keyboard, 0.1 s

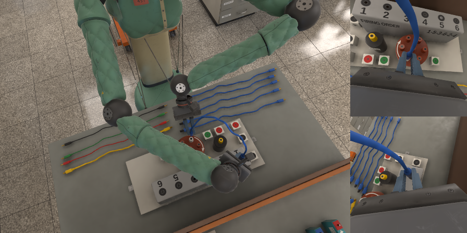R 209 918 247, 46 71 52, 74 1 -67, 17. L 13 943 372, 17 72 -67, -97 0 -25, 13. Base. Camera 1952, -5 90 43, 100 6 0

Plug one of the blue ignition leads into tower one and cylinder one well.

R> d1 f2 w1 x17 L> a1 f1 s1 x13
